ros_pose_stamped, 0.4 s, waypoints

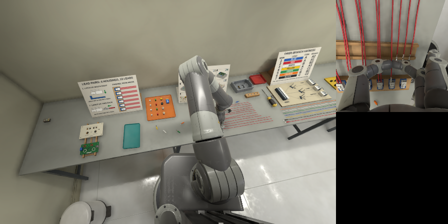R 495 -197 28, -8 -3 -100, -98 -19 8, 0, tips 0 -10 159, 30 103 174, 0 7 161, -30 95 176. Base. Camera 9 157 986, 53 0 -85, 1 -100 0
pose: {position: {x: 0.4953, y: -0.1969, z: 0.0280}, orientation: {x: 0.772, y: -0.634, z: -0.020, w: 0.036}}
gripper: {position: 0.0000}
thumb: {thumb_x: 0.0000, thumb_y: -0.0104, thumb_z: 0.1590}
index: {index_x: 0.0303, index_y: 0.1028, index_z: 0.1735}
middle: {middle_x: 0.0000, middle_y: 0.0074, middle_z: 0.1612}
ring: {ring_x: -0.0303, ring_y: 0.0945, ring_z: 0.1762}
base: {forward: 0.0000, left: 0.0000, turn_left: 0.000}

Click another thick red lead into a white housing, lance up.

pose: {position: {x: 0.4946, y: -0.1942, z: 0.0281}, orientation: {x: 0.772, y: -0.634, z: -0.021, w: 0.036}}
thumb: {thumb_x: 0.0000, thumb_y: 0.0069, thumb_z: 0.1464}
index: {index_x: 0.0303, index_y: 0.1071, index_z: 0.1709}
middle: {middle_x: 0.0000, middle_y: -0.0194, middle_z: 0.1408}
ring: {ring_x: -0.0303, ring_y: 0.0948, ring_z: 0.1763}
